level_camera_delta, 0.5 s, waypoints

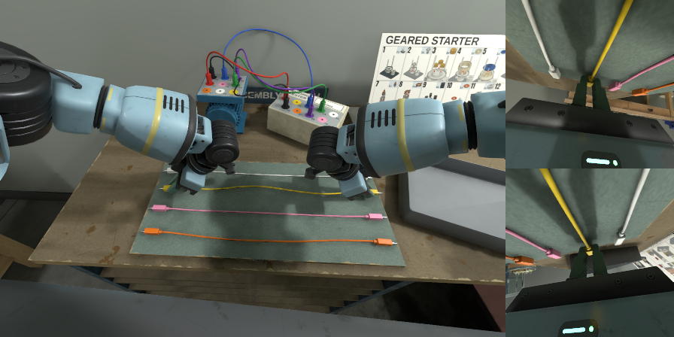R 293 466 309, 70 72 -1, 4 -3 100, 11. L -206 467 323, -68 73 -2, 3 0 -100, 11. Base. Camera 1348, 0 77 63, 100 0 0

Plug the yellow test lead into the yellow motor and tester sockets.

R469427533538536539489 L521415545512489452489 B500500500
